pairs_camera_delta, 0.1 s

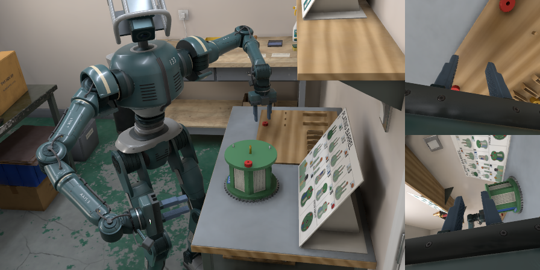R -53 197 1107, 92 -25 30, 7 86 50, 30. L 258 -76 1683, 8 86 50, 98 -16 11, 47. Base. Camera 905, -8 -86 -50

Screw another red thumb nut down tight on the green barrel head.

R: position x=+0 y=+0 z=+0 | L: position x=+12 y=-11 z=+41 rotation rx=-0.8 ry=-7.8 rz=-4.5
